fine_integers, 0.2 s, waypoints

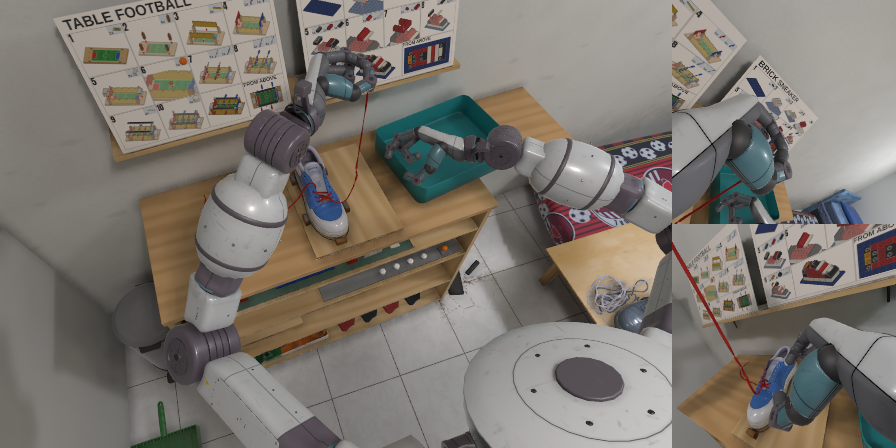R 774 -137 1005, -2 81 -58, 98 14 17, 34, tips 24 22 138, 22 99 148, 8 55 93. L 779 -42 1315, 0 -99 -13, -100 0 -2, 0, tips 25 -50 133, 29 -65 135, 9 -56 79. Base. Camera 176 271 1826, 51 -20 -84, -37 -93 0
77404,-13664,100453,-14756,-18588,-9350,3430,2360,2213,13794,2200,9903,14798,837,5464,9262,77940,-4152,131542,13017,-13172,11561,0,2467,-5008,13316,2860,-6520,13505,894,-5583,7858,0,0,0

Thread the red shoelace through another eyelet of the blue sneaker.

77134,-14056,101553,-13407,-18561,-8468,2565,2401,2836,13339,2446,9014,13541,835,5464,9254,78147,-4098,129429,12967,-12984,11521,13,2518,-5849,12872,2980,-5729,13067,894,-5508,7918,-10,24,6
